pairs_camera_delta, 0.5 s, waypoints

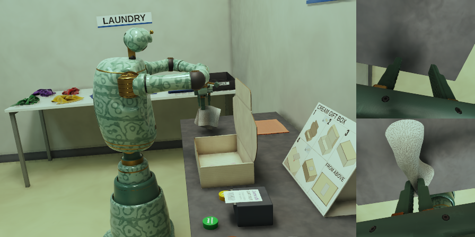R 141 -63 1968, 7 94 34, 2 34 -94, 9. L 165 -91 2192, 8 96 27, -100 8 0, 50. Base. Camera 638, -8 -96 -27

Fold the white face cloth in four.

R: position x=+0 y=-4 z=+1 rotation rx=+0.3 ry=+0.0 rz=+0.0 grip=-4 | L: position x=+0 y=+0 z=+0 | base forward=+0 left=+0 turn_left=+0.0
